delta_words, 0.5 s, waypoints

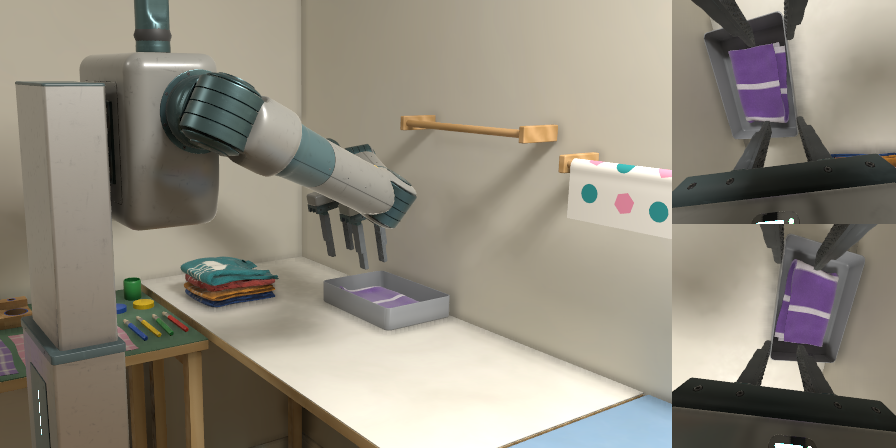R 96 466 1824, 15 98 11, 82 -19 55, 47. L 15 465 1946, 16 98 10, -82 19 -54, 48. Base. Camera 631, 0 20 98, 100 -1 0

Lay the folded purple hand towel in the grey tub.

R left 1 up 7 near 2 tipnear 1 tipleft 1 open 3 L left 3 up 6 near 1 tipleft 1 open 3 B500500500
